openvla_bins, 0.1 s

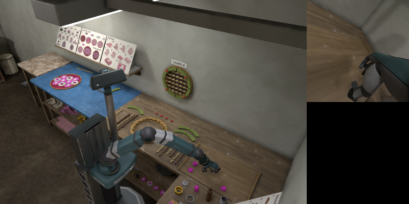R 399 494 1559, 0 81 59, 100 2 -2, 29, tips 16 16 107, 16 78 108, 7 43 74. Base. Camera 1393, -1 -81 -59

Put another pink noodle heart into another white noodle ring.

139 138 118 128 132 131 79 128 128 128 128 128 128 128 128 128 128 128 128
